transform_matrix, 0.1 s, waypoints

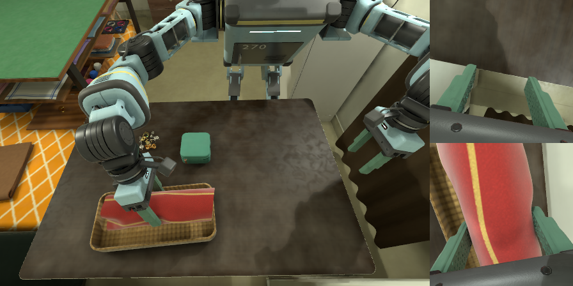R 750 -329 124, 28 23 -93, 95 9 30, 69. L 626 172 140, 16 -21 -97, -99 2 -17, 60. Base. Camera 887 -181 604, -55 -3 -84, -2 100 -2
right matrix: -0.149 0.949 0.278 0.750 0.970 0.086 0.227 -0.329 0.192 0.303 -0.933 0.124; gripper: 0.069
left matrix: -0.053 -0.986 0.160 0.626 -0.978 0.019 -0.206 0.172 0.200 -0.168 -0.965 0.140; gripper: 0.060
base: 0.000 0.000 0.000

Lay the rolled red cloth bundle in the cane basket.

right matrix: -0.161 0.950 0.268 0.752 0.968 0.100 0.229 -0.360 0.191 0.296 -0.936 0.105; gripper: 0.063
left matrix: -0.055 -0.984 0.167 0.626 -0.977 0.019 -0.212 0.172 0.206 -0.175 -0.963 0.139
base: -0.001 0.000 0.000
